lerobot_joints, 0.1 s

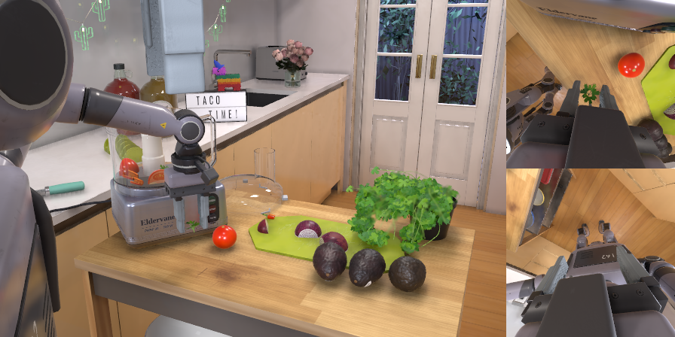R joints 165 -5 -117 57 -12 111 -122, 279 10 485, 0 0 -100, 0 -100 0, 94. L joints -22 112 4 89 -69 72 -85, 386 547 95, -1 1 -100, 100 8 -1, 39. Torso joints 409. Camera 211 -408 538, 29 90 -32, 95 -32 -2
{"right_j1.pos": 164.6, "right_j2.pos": -4.7, "right_j3.pos": -117.0, "right_j4.pos": 57.2, "right_j5.pos": -12.4, "right_j6.pos": 111.1, "right_j7.pos": -122.0, "right_grip.pos": 100, "left_j1.pos": -22.4, "left_j2.pos": 111.8, "left_j3.pos": 4.3, "left_j4.pos": 88.6, "left_j5.pos": -69.2, "left_j6.pos": 72.5, "left_j7.pos": -85.0, "left_grip.pos": 41, "t1.pos": 409.4}

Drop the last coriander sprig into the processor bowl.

{"right_j1.pos": 164.6, "right_j2.pos": -4.7, "right_j3.pos": -117.0, "right_j4.pos": 57.1, "right_j5.pos": -12.4, "right_j6.pos": 111.2, "right_j7.pos": -122.0, "right_grip.pos": 100, "left_j1.pos": -20.4, "left_j2.pos": 112.8, "left_j3.pos": 4.4, "left_j4.pos": 87.6, "left_j5.pos": -68.2, "left_j6.pos": 75.3, "left_j7.pos": -85.8, "left_grip.pos": 41, "t1.pos": 409.4}
